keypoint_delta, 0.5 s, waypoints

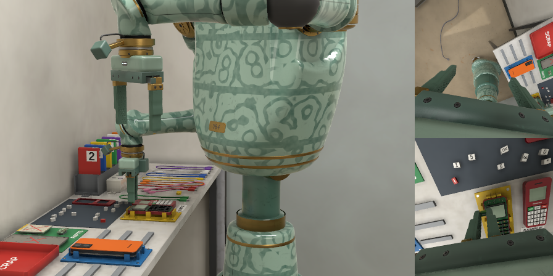R -217 439 1648, -1 100 0, 16 0 99, 12. L -130 143 1082, 0 100 0, -61 0 79, 110. Base. Camera 503, 0 16 99, 100 0 0

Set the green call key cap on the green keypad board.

R550509503502500504500500495 L500500500 B500500500
